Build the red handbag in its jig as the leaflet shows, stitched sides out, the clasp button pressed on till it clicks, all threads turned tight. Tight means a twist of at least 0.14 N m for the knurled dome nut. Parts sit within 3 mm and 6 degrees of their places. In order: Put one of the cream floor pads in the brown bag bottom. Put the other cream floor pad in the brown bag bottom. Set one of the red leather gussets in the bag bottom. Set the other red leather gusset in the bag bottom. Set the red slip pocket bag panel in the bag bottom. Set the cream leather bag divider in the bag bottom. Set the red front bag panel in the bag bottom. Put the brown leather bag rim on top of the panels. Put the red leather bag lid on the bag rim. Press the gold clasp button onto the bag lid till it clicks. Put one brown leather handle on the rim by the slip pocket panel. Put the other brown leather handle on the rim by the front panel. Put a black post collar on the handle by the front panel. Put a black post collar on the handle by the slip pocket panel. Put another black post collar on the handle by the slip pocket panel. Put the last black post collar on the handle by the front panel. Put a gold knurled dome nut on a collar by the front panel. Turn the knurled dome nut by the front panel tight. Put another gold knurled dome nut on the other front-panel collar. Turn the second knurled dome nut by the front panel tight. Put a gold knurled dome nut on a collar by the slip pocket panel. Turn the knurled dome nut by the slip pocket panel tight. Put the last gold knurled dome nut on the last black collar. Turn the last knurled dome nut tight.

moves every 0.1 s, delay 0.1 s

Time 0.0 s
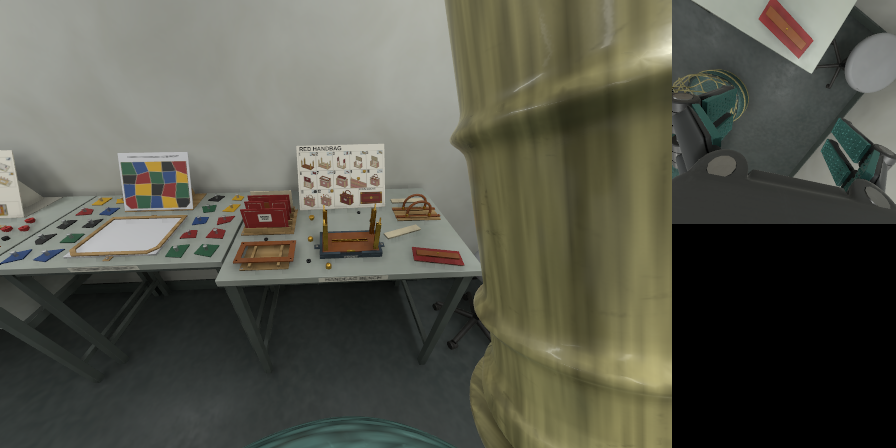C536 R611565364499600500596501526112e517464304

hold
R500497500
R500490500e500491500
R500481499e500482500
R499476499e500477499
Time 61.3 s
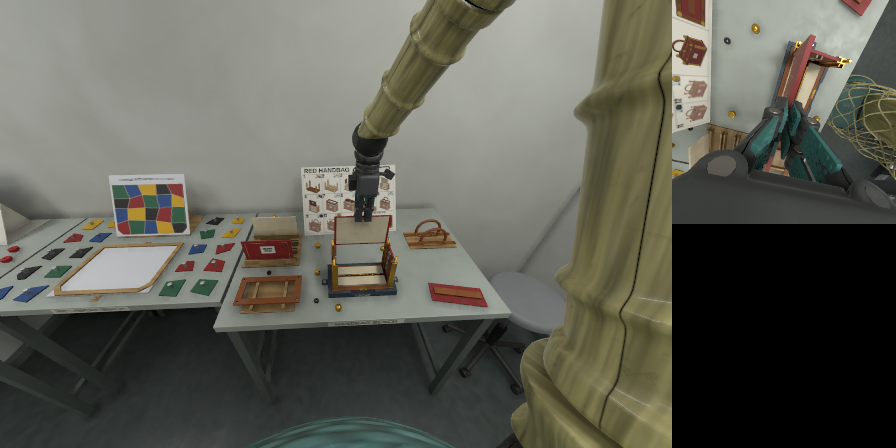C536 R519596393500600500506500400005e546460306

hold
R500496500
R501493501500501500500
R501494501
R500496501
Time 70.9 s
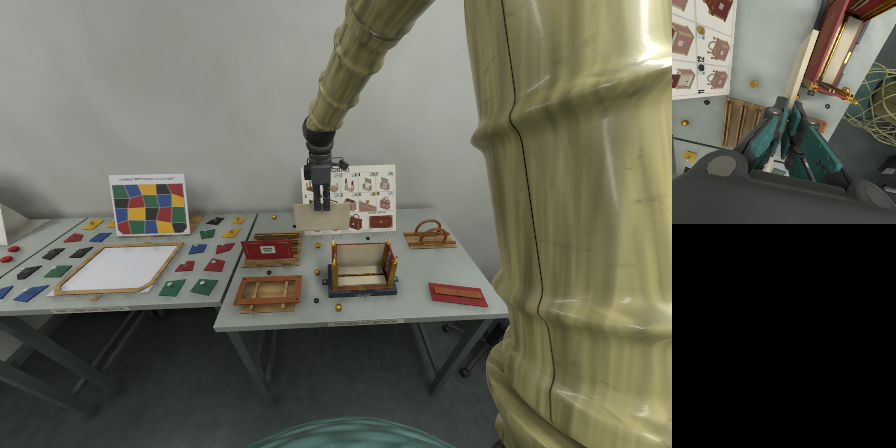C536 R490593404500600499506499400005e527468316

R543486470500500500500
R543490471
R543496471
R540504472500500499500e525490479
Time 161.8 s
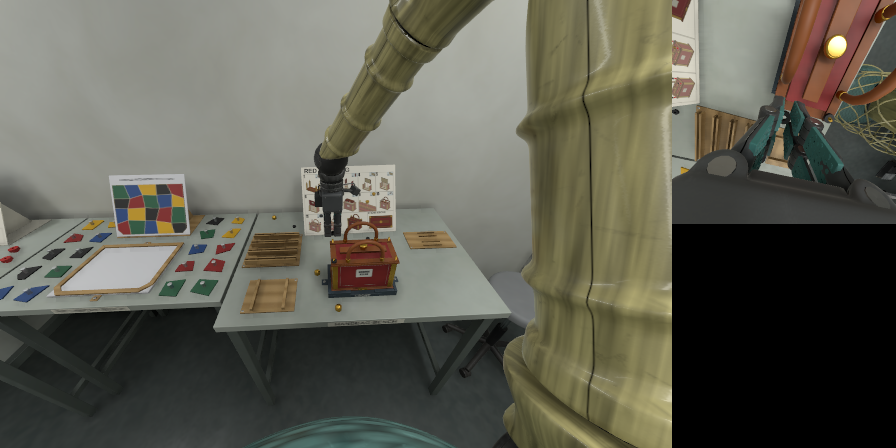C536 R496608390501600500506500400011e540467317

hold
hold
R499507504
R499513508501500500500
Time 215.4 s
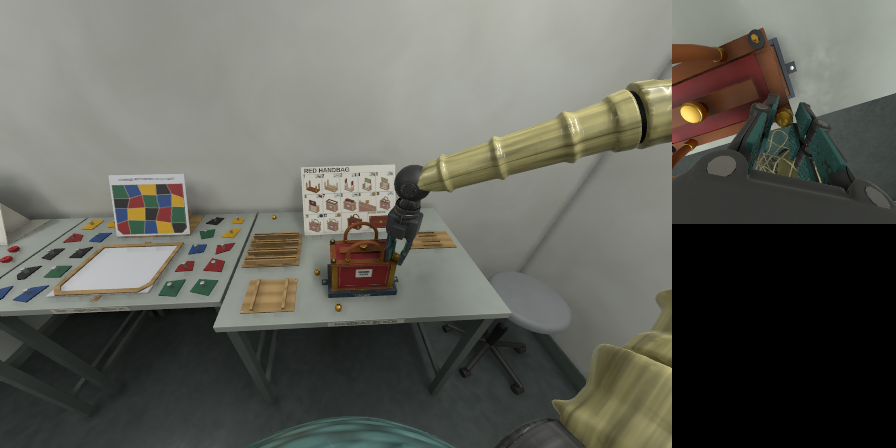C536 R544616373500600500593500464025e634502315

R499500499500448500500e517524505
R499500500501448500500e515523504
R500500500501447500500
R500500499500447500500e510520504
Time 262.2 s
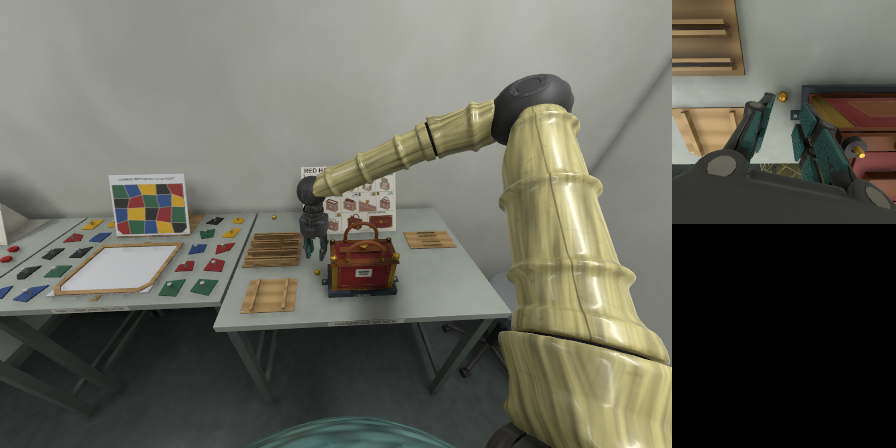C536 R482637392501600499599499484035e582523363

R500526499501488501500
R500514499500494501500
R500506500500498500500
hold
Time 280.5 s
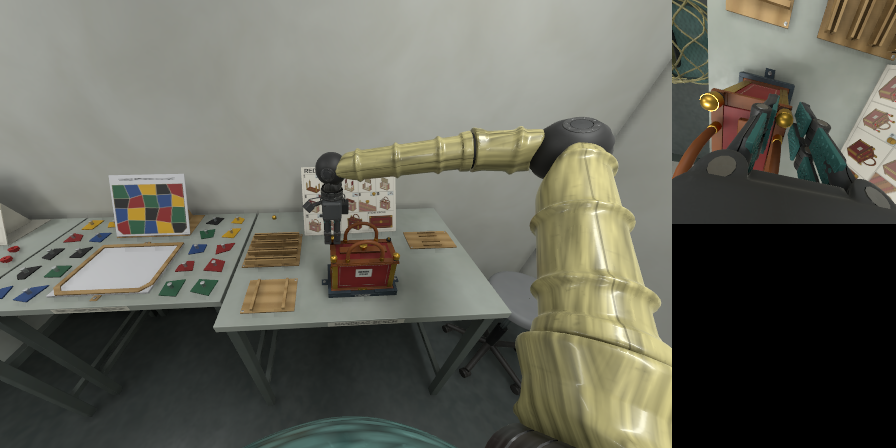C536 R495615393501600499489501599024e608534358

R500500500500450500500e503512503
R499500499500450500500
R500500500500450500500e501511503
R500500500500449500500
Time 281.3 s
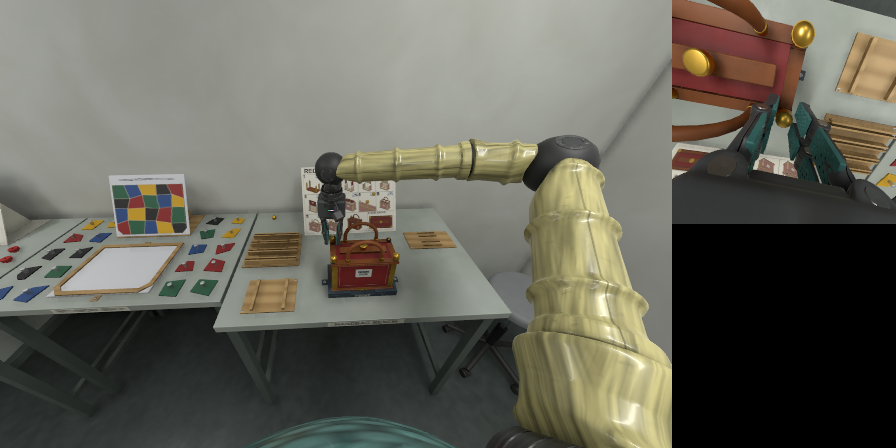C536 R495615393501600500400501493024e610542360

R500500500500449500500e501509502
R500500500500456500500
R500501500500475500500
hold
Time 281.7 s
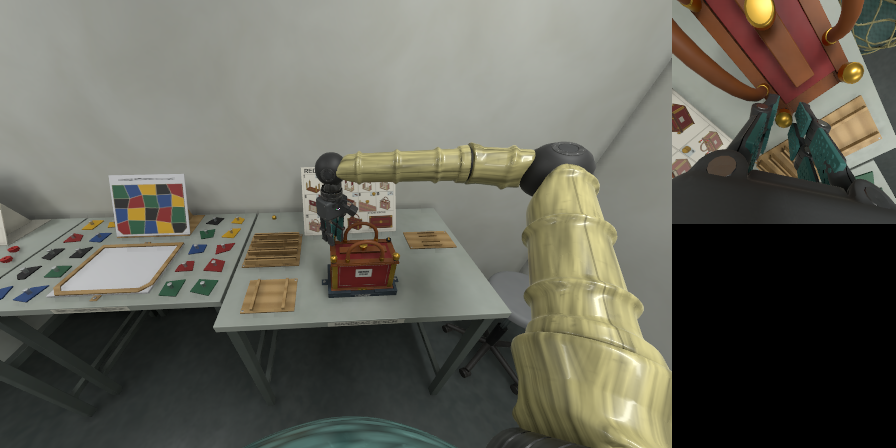C536 R495616393501600500428501431024e610546360

R499499499
hold
hold
R500500500500521500476e500500500
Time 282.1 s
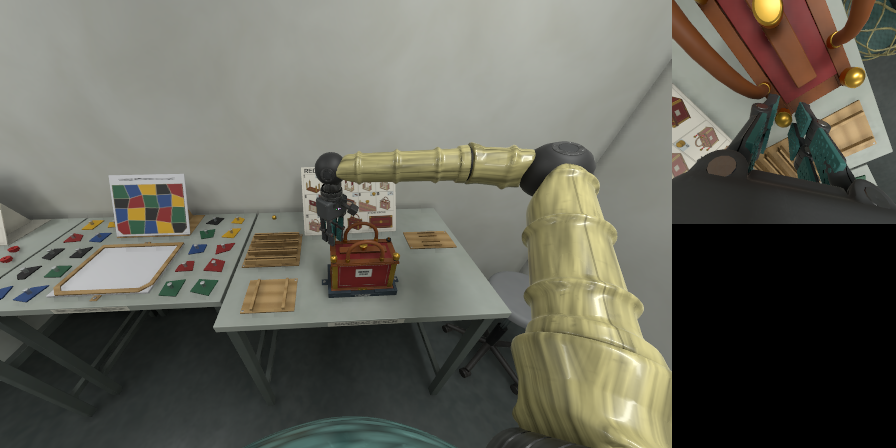C536 R495615393501600500428501430024e610545360

R500500500500542500500
R500500499500550500500e498494499
R499499499500551500500
R500499499500551500500e498492498
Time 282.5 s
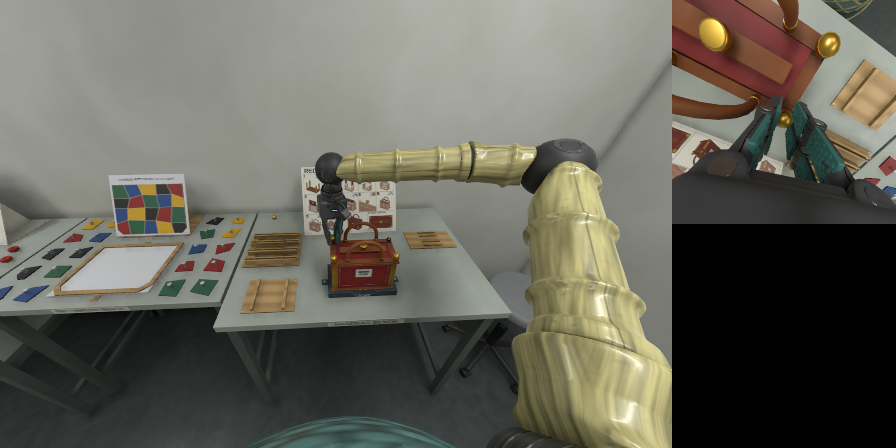C536 R495616393501600499400501492017e610543360

R500499499500550500500
R500499500500550499500e498492499
R499499500500550499500
R499499500500551500500e498491498
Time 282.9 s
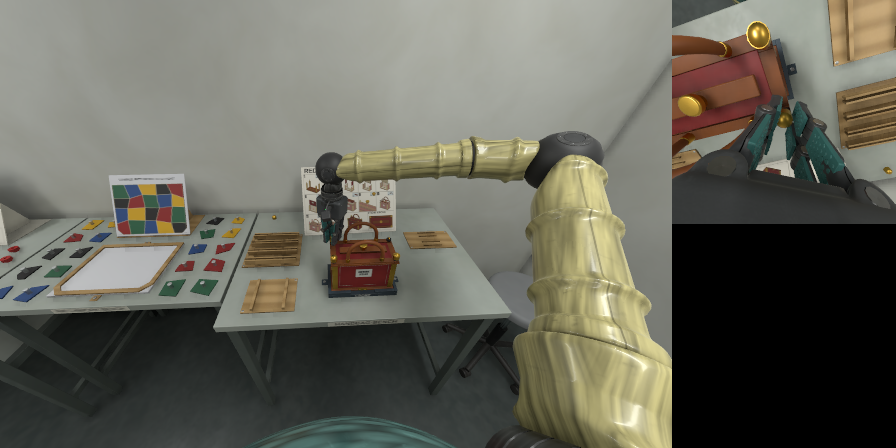C536 R495616393501600499417501556017e609540359

R499499499500551500500
R500499499500550499500e498491498
R500499499500550499500
R499499500500551500500e497490497
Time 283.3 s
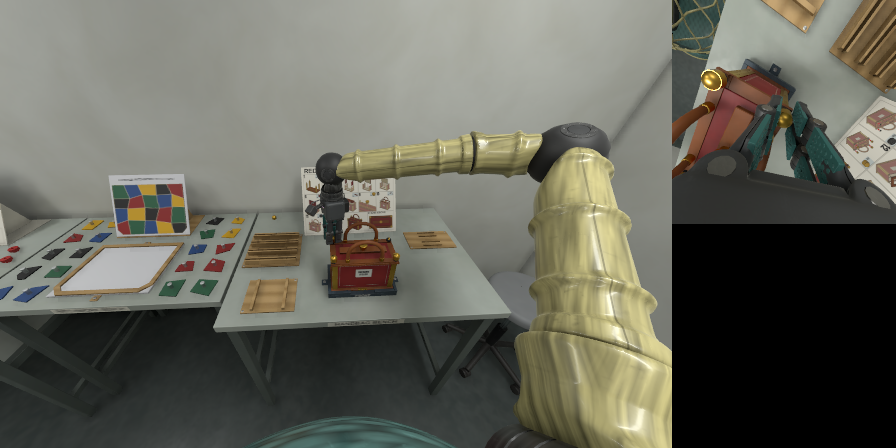C536 R496616393501600499478501598017e608536358

R499499499500551500500e497490497
R499499499500550500500e497490497
R499499500500550500500
R499499499500551500500e496488497
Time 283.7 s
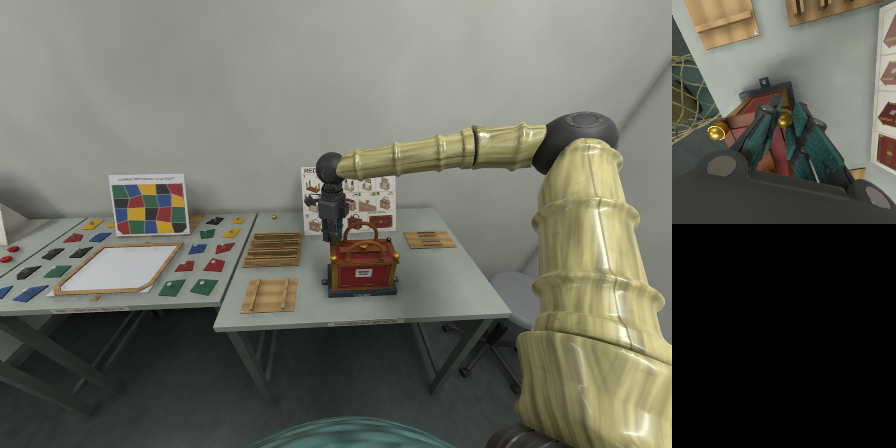C536 R495616393500600499552500585017e607531357

R499499499500552499500e496490498
R499499500500553499500
R499499500500553500500e494485496
R499499499501553500500e495487496
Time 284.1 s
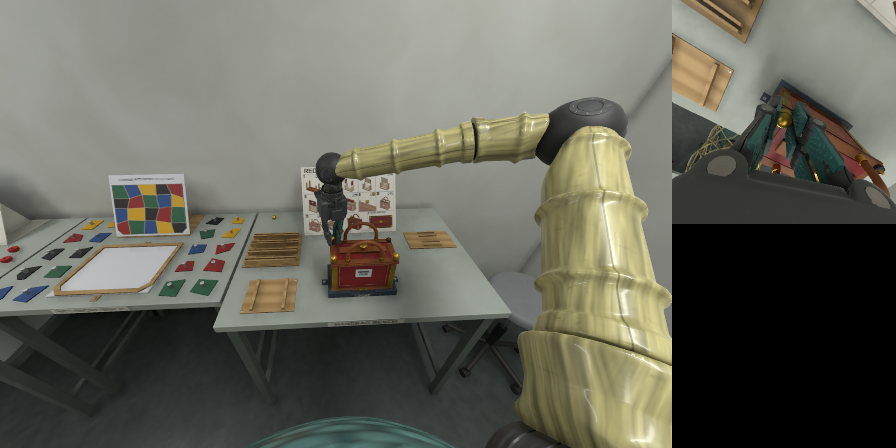C536 R495616393500600500597500523017e605526355

R499499499501553500500
R499499499500553500500e492483495
R499499499500553500500
R499499499500553500500e491483494
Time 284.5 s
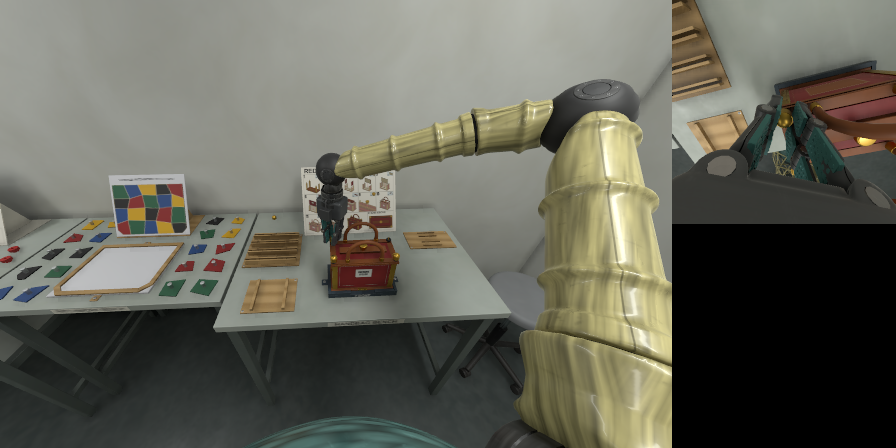C536 R496616393501600500578500438017e601517353

R499499499500553500500e490484494
R499499500500553500500e489482494
R499499500500552500500e487481494
R499499500500546500500
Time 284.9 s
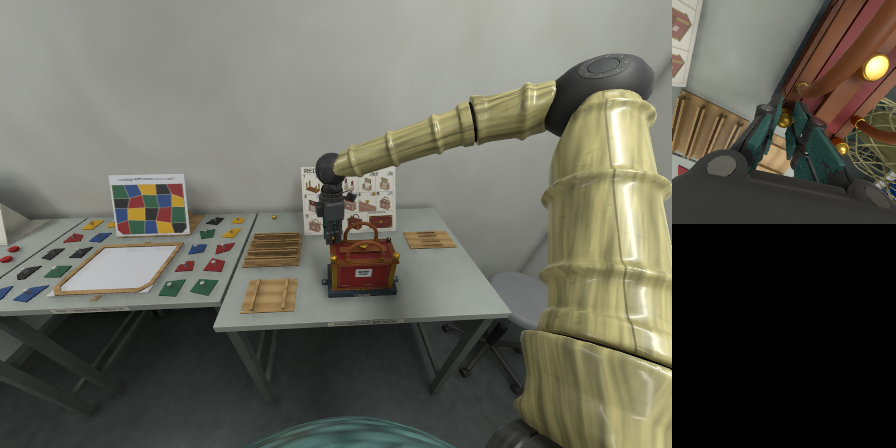C536 R496616393501600500510500401017e597510350

R499498500500527500500e492489496
hold
hold
hold
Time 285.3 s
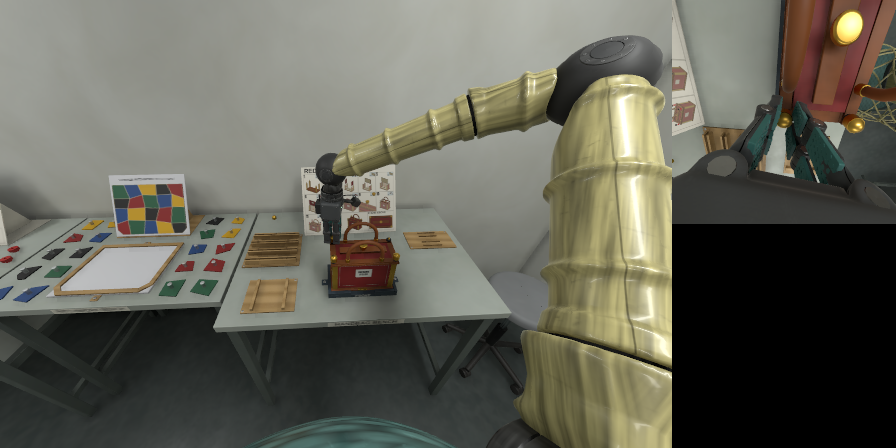C536 R496616393501600500486500401017e595507349

hold
R499498499500477500510e506509503
R499499499500455500508e512519507
R499499500500447500500e513521508
R500500500500446500500e512520507
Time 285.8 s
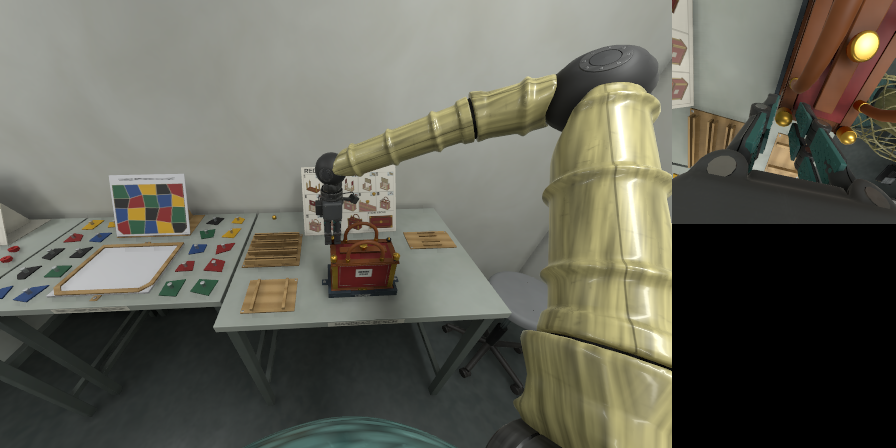C536 R495616393501600500528500404025e598513351

R500500500500447500500e511519506
R500501499500447500500e509519506
R500500499500447500500e508518506
R500500500500447500500
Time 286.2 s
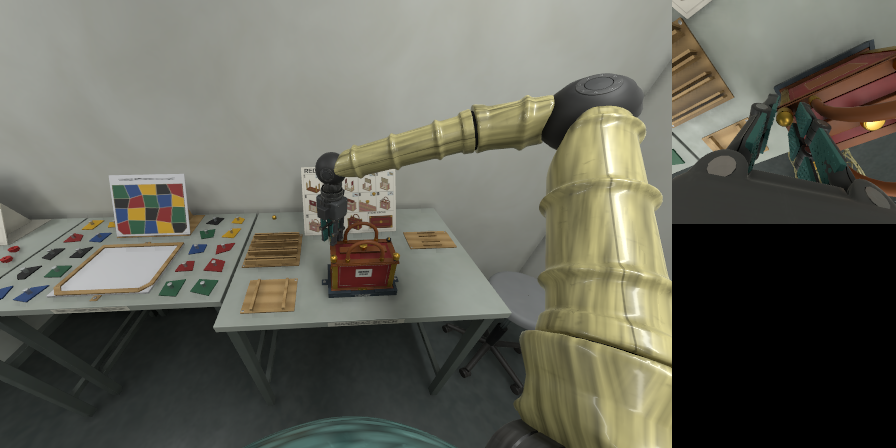C536 R495615393501600500584500446025e602519353

R500500500500447500500e506516505
R499500500500447500500
R500500500500448500500e505514504
R499500499500449500500e505516505
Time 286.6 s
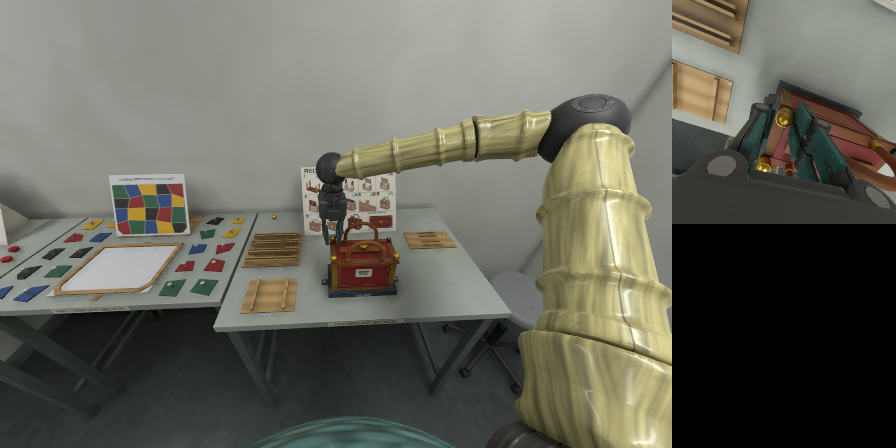C536 R495616393500600500595500532025e606526355

R500500499500449499500
R500500500500449500500e503511503
R499500500500450500500e504514504
R500500500500450500500
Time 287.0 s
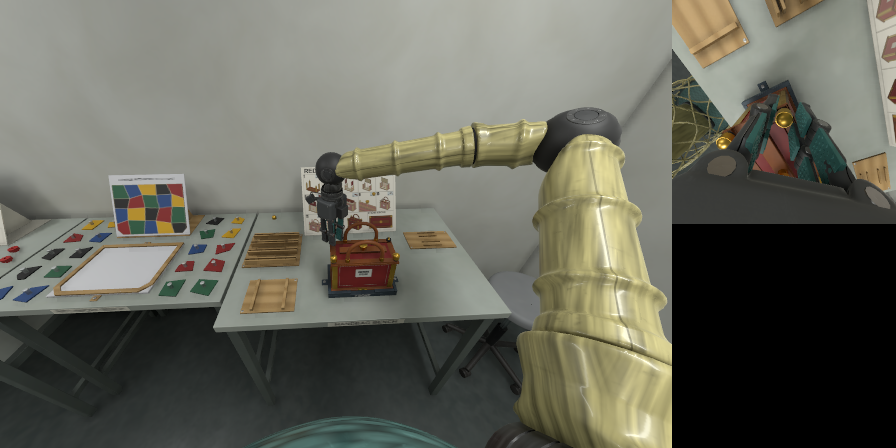C536 R495615393500600500554500584025e607531357

R500500500500449500500e503511503
R500500499500449500500
R499500499500450500500e502511503
R500500500500450500500
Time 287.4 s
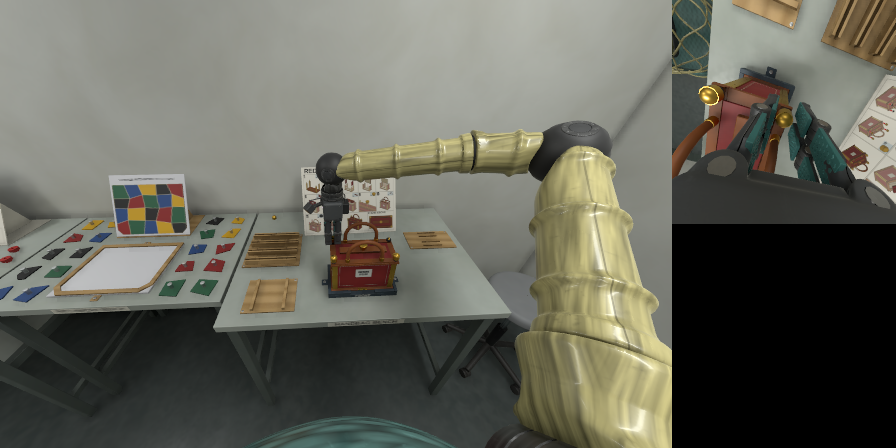C536 R495616393501600499480501598025e608536358

R500500500500450500500e501511503
R500500500500449500500
R499500499500449500500e500510503
R499499500500450500500
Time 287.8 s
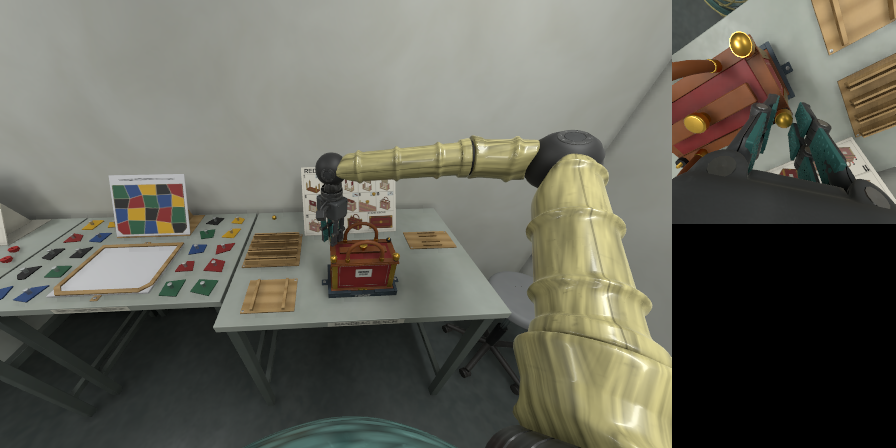C536 R496616393501600499413501549025e609541359

R500500500500450500500e501509502
R500500500500449500500
R500500499500449500500e501509502
R499500499500450500500
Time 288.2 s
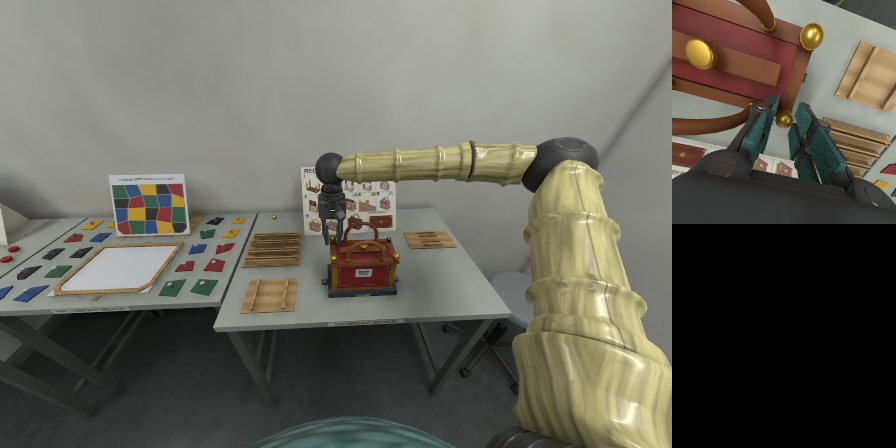C536 R496616393501600500401501484025e610543360

R500501499500455500500e501510502
R499499500500473500500
R500500500500491500500
hold
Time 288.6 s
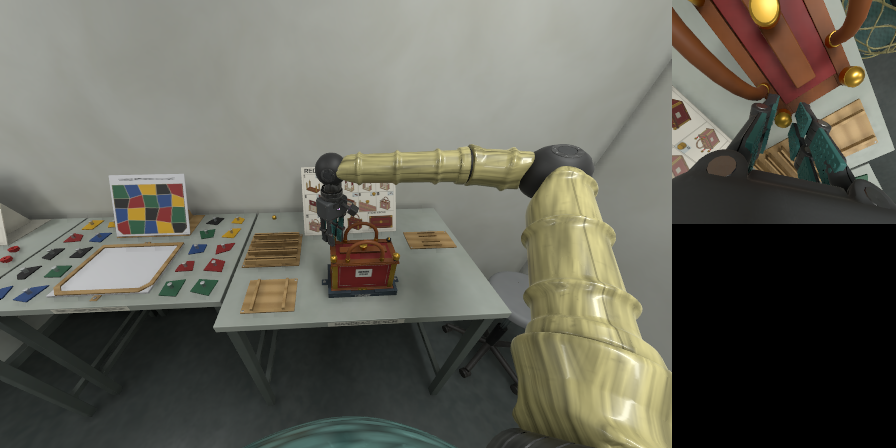C536 R495616393501600500429501430025e610547361

hold
R500499500500521500475
R500500500500542500500e498493499
R499499499500550500500
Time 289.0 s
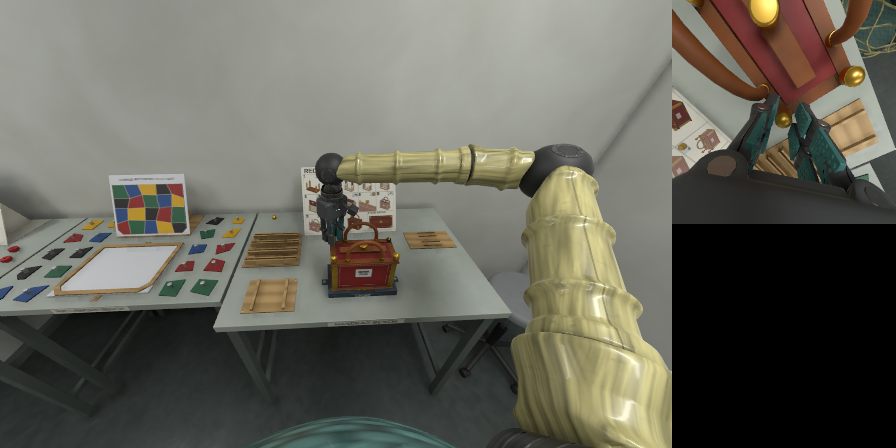C536 R496616393501600500421501439019e610546360

R499499499500551500500e498493499
R499499499500551500500
R499499499500551500500e498491498
R499499499500551499500e498493499
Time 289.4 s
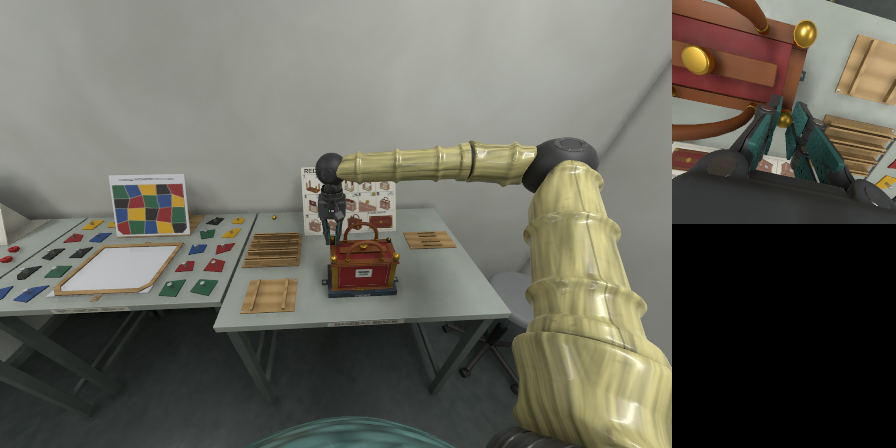C536 R495616393501600499402501520017e610542359

R499499500500550499500
R500499500500550500500e497491498
R500499500500551500500
R500499500500551499500e497491498
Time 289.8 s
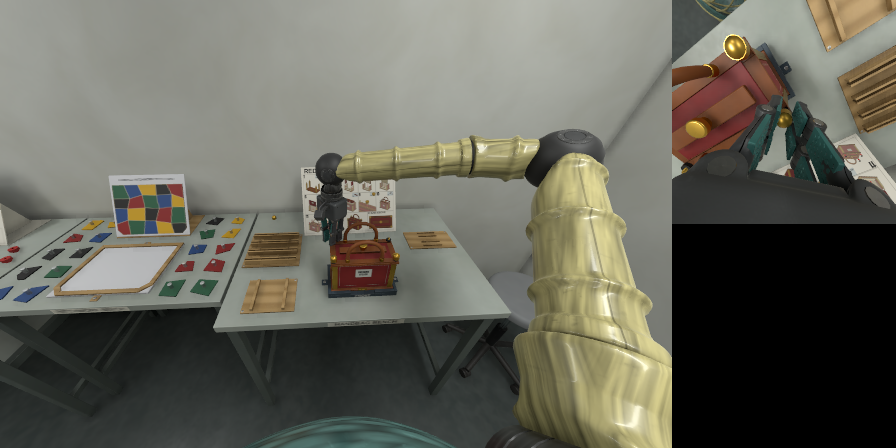C536 R495616393501600499435501576017e609539359

R500499499500550499500
R499499499500550500500e499490497
R499499499500551500500
R500499500500551500500e497489497
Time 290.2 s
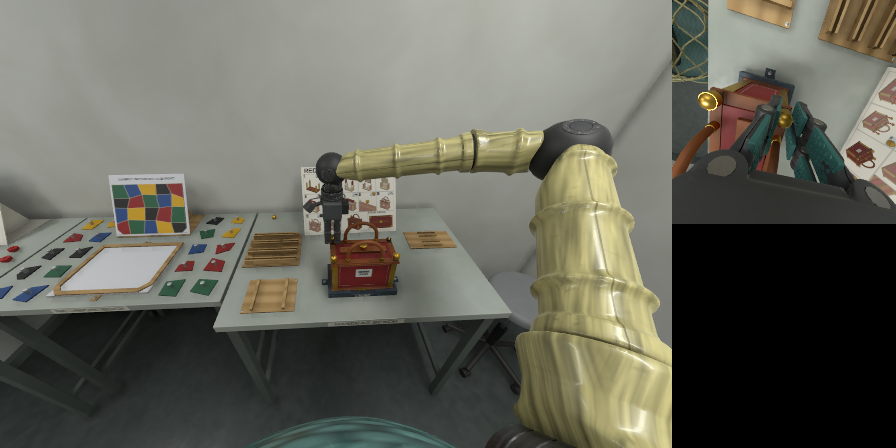C536 R495616393500600499516501599017e608533357

R499499499500551499500e497490498
R499499499500550499500
R499499500500550500500e495488497
R499499499500551500500
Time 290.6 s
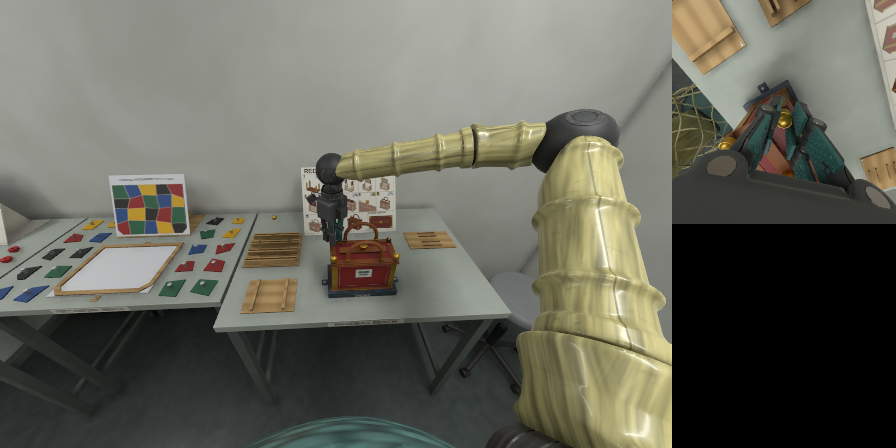C536 R495616393500600499574500568017e606529356

R499499499501552500500e495487496
R499499499500553500500
R499499499500553500500e493485496
R499499499500553500500e493486496
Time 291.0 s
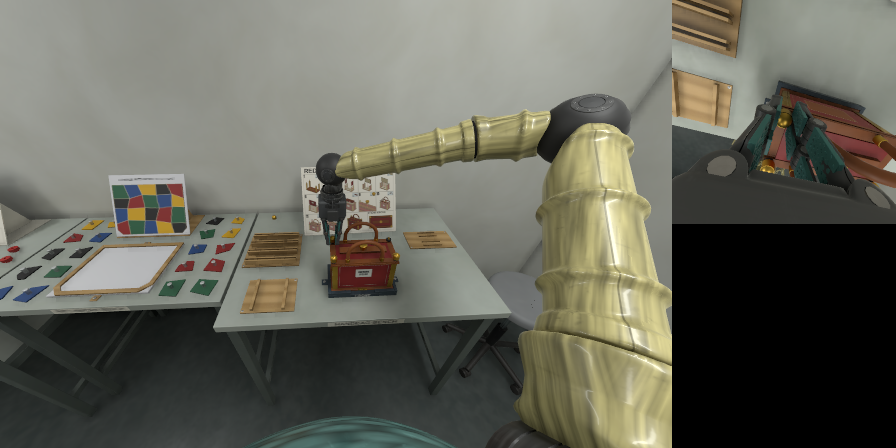C536 R495616393500600500599500486017e603522354

R499499500500553500500
R499499500500553500500e491483495
R499499500500553500500e491484495
R499499500500553500500e489482494
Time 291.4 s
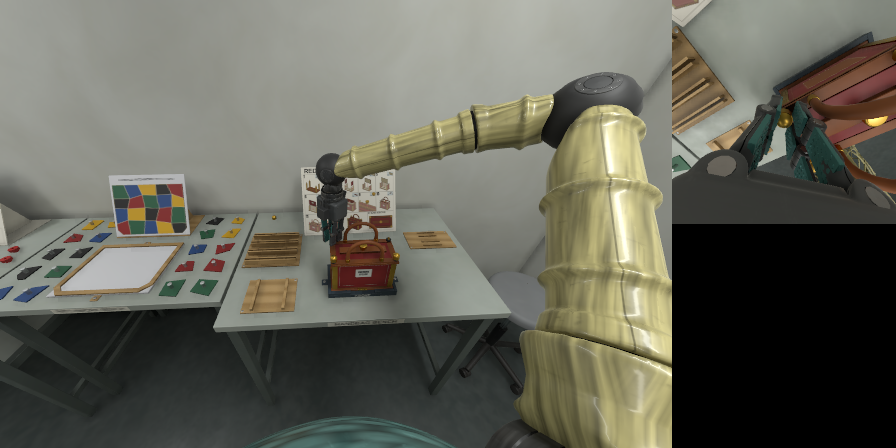C536 R496616393501600500558500419017e600515352

R499499500500553500500e488481493
R498499500500548500500e488482493
R498499500500529499500
hold
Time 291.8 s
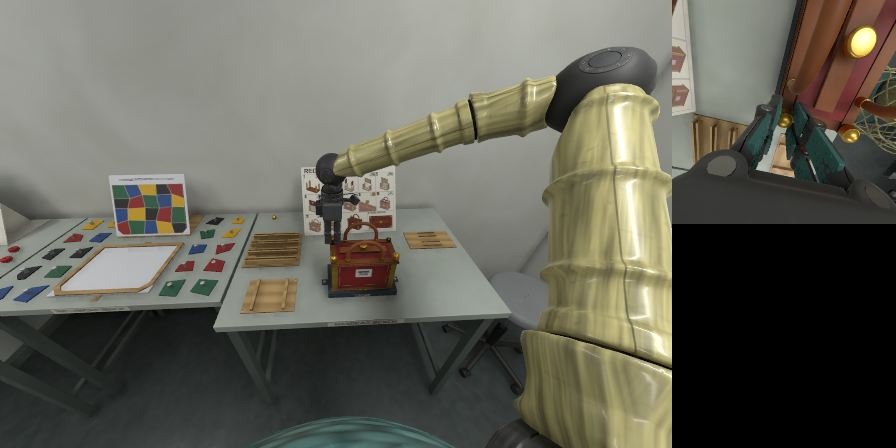C536 R496616393501600500490500401017e595507350

R499499500501501500500
hold
hold
R499499500500477500510e508511504
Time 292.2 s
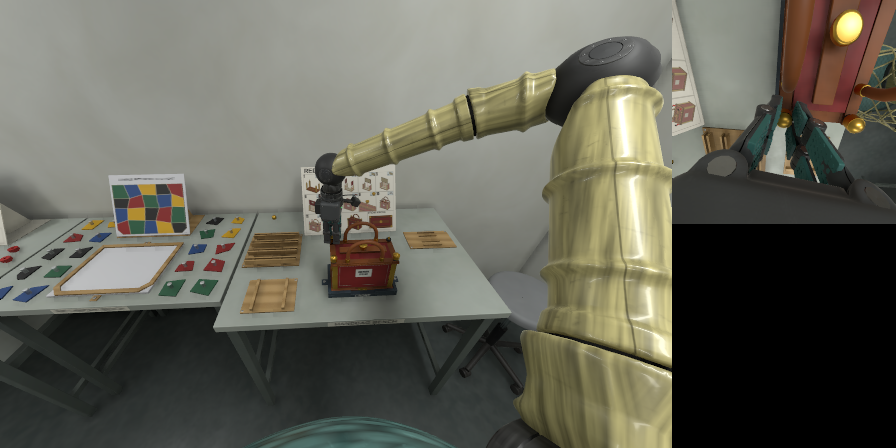C536 R496616393502600500486500401017e595507349

R499499500500455500508e514520507
R499499500500447501500
R500500499500446500500e512520507
R500500499500447500500
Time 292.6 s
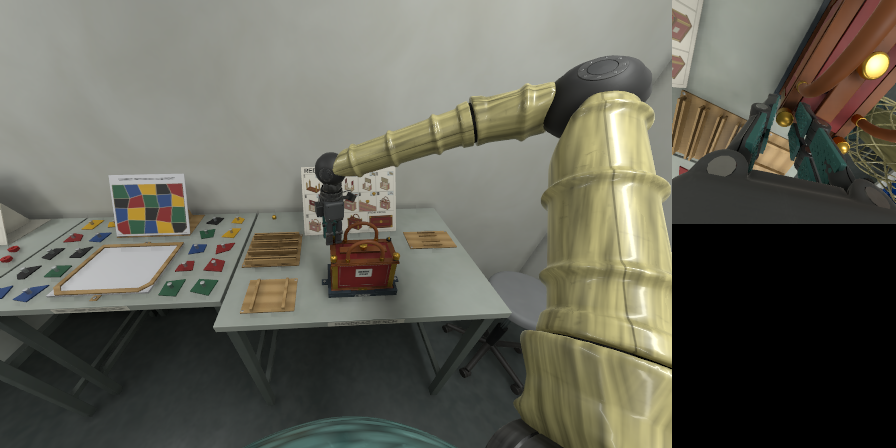C536 R495616393501600500538500407025e599513351

R499501500500447500500e510518506
R500500500500447500500e509519506
R500500500500447500500
R500500499499447500500e506516505
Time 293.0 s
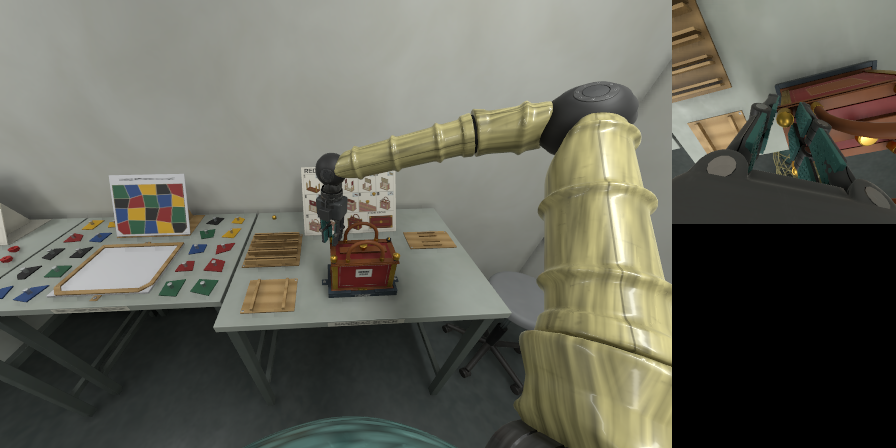C536 R495616393500600500596500473025e604522354

R499500500500447500500
R500501500500448500500e505516505
R500500499500449500500
R500500499500449500500e504514504
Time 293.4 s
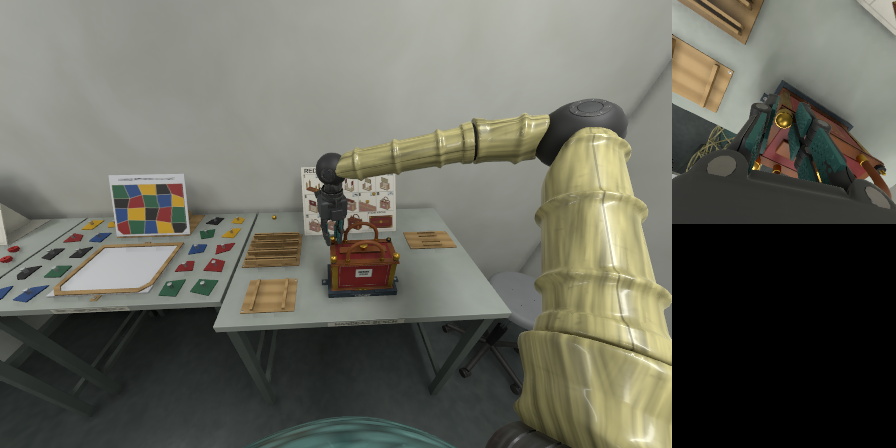C536 R495616393500600500591500541025e606528356

R499499500500449500500
R500500500500450500500e504512503
R500500500500450500500e503512503
R500500500500450500500e501513504
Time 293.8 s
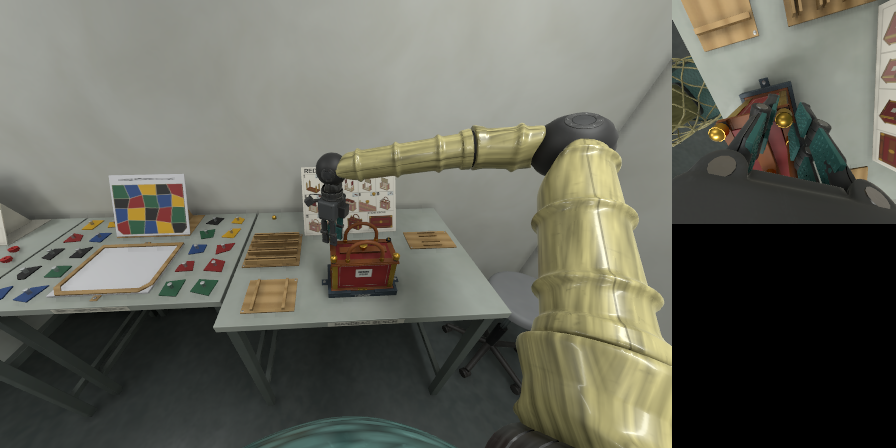C536 R496616393500600499537500593025e608533357

R499500500500449500500
R499500499500449500500e501509503
R500500499500450500500
R500500500500450500500e503510502
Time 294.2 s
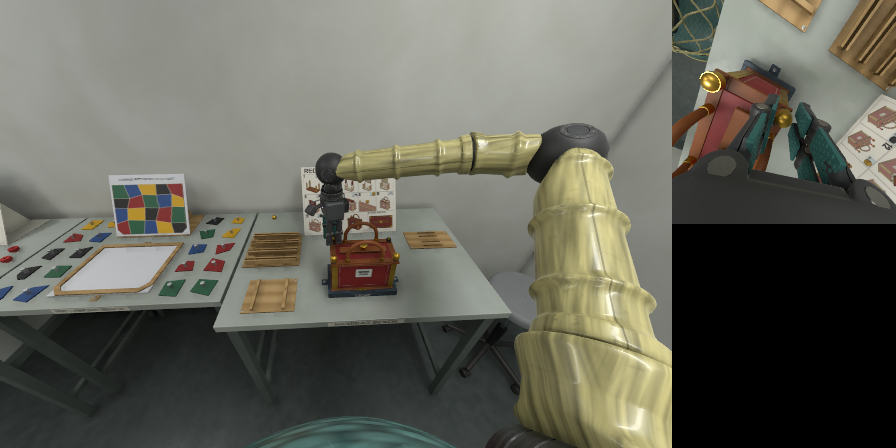C536 R495616393501600499454501589025e609538359

R500500500500449500500
R500500500500449500500e502510502
R499499500500450500500
R499500499500450500500e500510503
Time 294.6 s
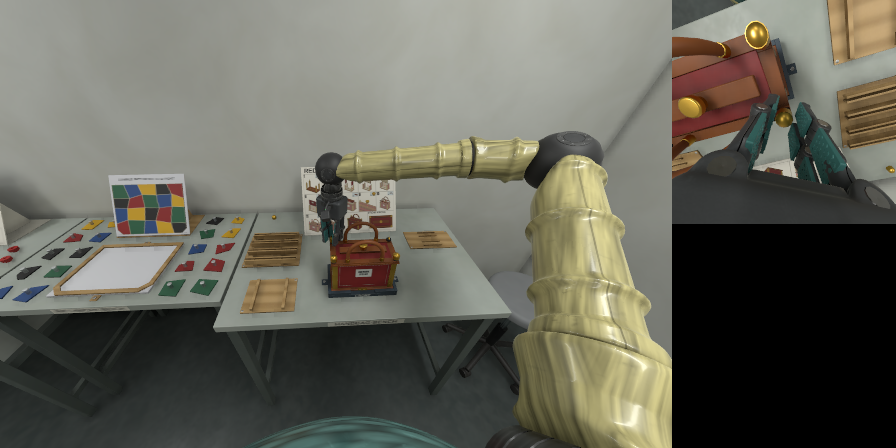C536 R496616393501600499409501540025e609541359

R499500499500449500500
R500500500500449500500e501509502
R500500500500450500500
R500500500500455500500e502508501
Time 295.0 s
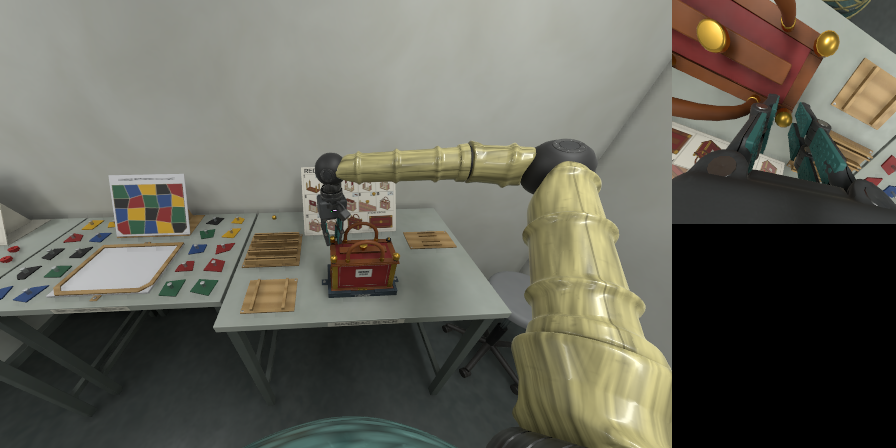C536 R495616393502600500410501457025e610545360

R499499500500473500500
R500500499500491500500
hold
hold
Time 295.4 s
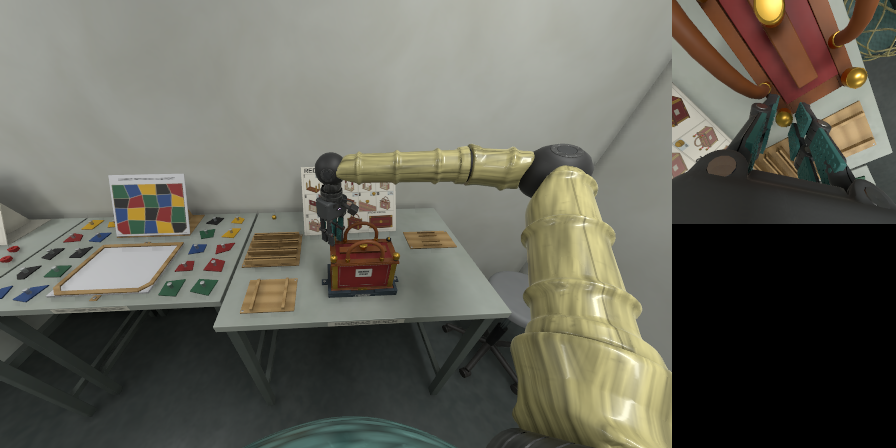C536 R495616393501600500429501430025e610547360

R499500500500522500475
R499500500500543500500e497494500
R499499500500551500500
R500499499500552500500e498494499
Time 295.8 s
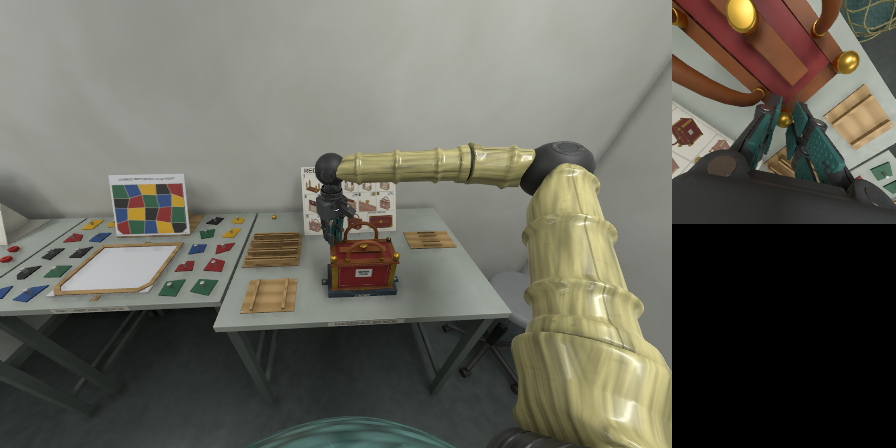C536 R495616393501600500411501455018e610545360

R500499499500552500500
R500499500500551500500e498492498
R499499500500551500500
R499499500500552500500e498491498
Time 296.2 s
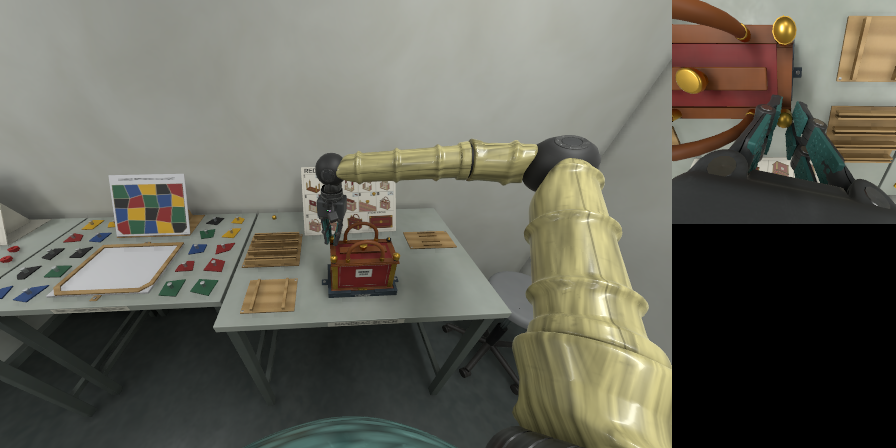C536 R496616393501600499408501540017e609540359

R499499500500552499500e498492499
R500499500500551499500
R500499499500551500500e499490497
R499499499501552500500e498492498
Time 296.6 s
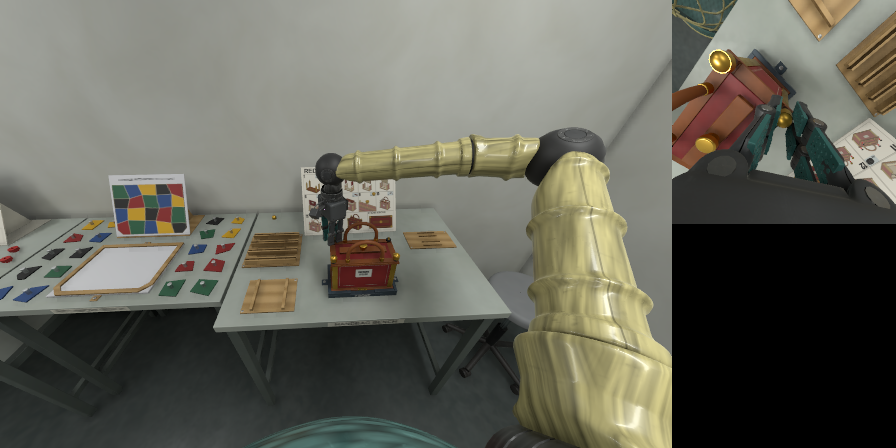C536 R495616393501600499454501589017e608538359

R499499500500552500500
R499499500500551500500e497489497
R499499499500551500500
R499499499500552500500e497489497
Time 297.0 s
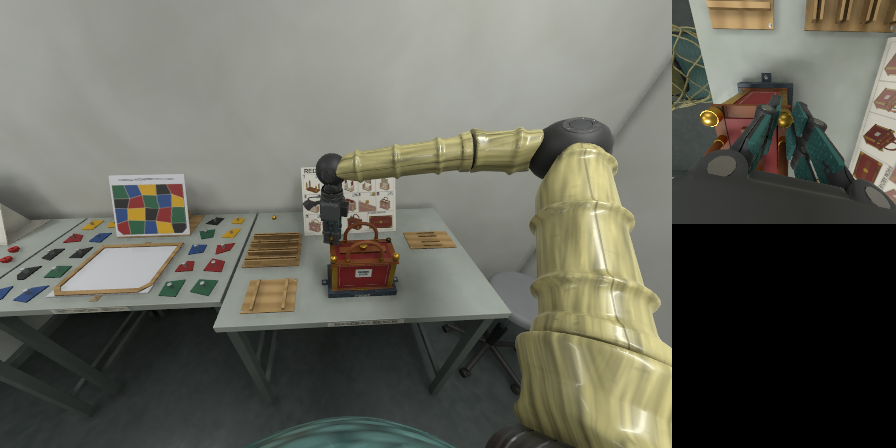C536 R495616393500600499530500595017e608533358

R499499499500552500500
R499499499500551500500e496488497
R499499499500551500500e496489497
R499499499500552500500e495489497
